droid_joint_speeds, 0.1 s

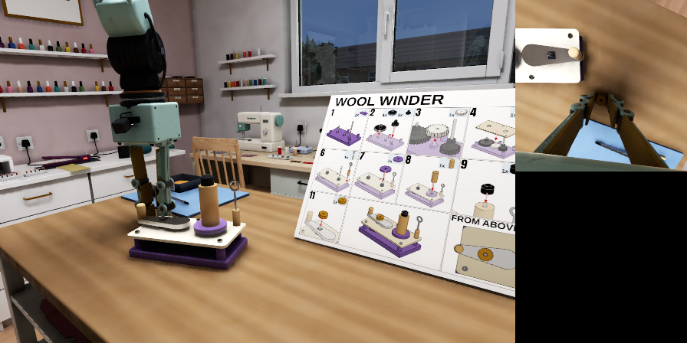R joints -21 44 113 0 24 -163, 695 252 26, 0 0 -100, -6 100 0, 33. Torso joints 160. Base. Camera 208 -296 270, 84 49 -22, 50 -87 -4

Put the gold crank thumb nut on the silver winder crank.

[0.00, 0.00, 0.00, 0.00, 0.00, 0.00, 1.00, 0.000, 0.000, 0.000, 0.00]
